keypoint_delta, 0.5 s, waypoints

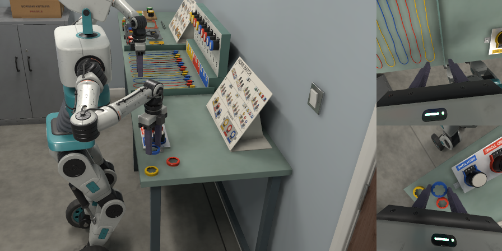R -100 879 1322, 0 100 0, 49 0 87, 53. L -214 805 1910, 0 100 0, 20 0 -98, 60. Base. Camera 937, 2 50 86, 100 -5 0

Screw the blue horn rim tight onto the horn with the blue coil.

R510476581560499505438499494 L499500500502500500502500500 B499500500
